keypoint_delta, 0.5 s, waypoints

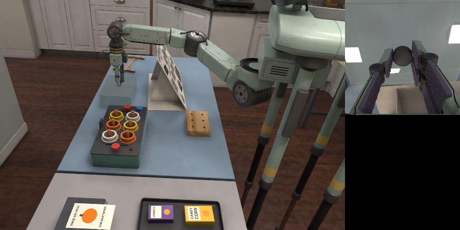R -235 606 1202, 0 100 0, 5 0 100, 28. Base. Camera 710, 3 55 83, 100 -5 0

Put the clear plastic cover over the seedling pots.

R502421488501500508500500493 B500500500
